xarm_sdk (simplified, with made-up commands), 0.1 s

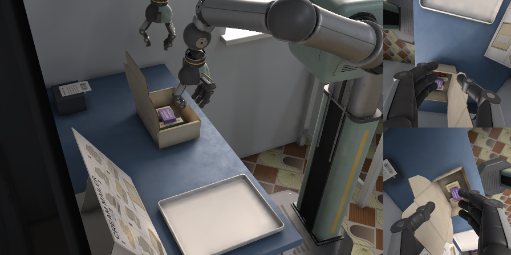R 527 -311 1100, 8 -1 -100, -97 22 -8, 44, tips 0 -32 145, 23 29 147, 0 29 146, -23 30 146. L 503 18 1062, 3 -11 -99, 97 25 0, 36, tips 0 28 145, 23 -26 147, 0 -26 147, -23 -25 147. Base. Camera 828 1047 1820, -24 -74 -62, -96 29 1
right.set_servo_cartesian([527.1, -310.7, 1100.1, -175.6, 0.6, -103.0])
right.set_gripper_position(296)
right.move_thumb(0.0, -32.4, 144.7)
right.move_index(23.0, 29.5, 146.6)
right.move_middle(0.0, 29.2, 146.5)
right.move_ring(-23.0, 29.6, 146.5)
left.set_servo_cartesian([503.0, 18.3, 1061.7, 179.8, 6.5, 104.2])
left.set_gripper_position(241)
left.move_thumb(0.0, 27.8, 145.0)
left.move_index(23.0, -25.6, 146.6)
left.move_middle(0.0, -25.6, 146.6)
left.move_ring(-23.0, -25.4, 146.8)
base.move(0.0, 0.0, 0.0)

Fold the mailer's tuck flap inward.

right.set_servo_cartesian([569.4, -282.5, 1118.6, -173.9, 0.6, -94.6])
right.set_gripper_position(250)
right.move_thumb(0.0, -29.4, 144.2)
right.move_index(23.0, 27.2, 146.6)
right.move_middle(0.0, 27.5, 146.5)
right.move_ring(-23.0, 27.3, 146.5)
left.set_servo_cartesian([544.9, -4.3, 1064.6, 179.2, 9.5, 102.3])
left.move_thumb(0.0, 28.0, 145.0)
left.move_index(23.0, -25.0, 146.8)
left.move_middle(0.0, -25.1, 146.9)
left.move_ring(-23.0, -25.1, 146.7)
base.move(0.0, 0.1, 0.0)
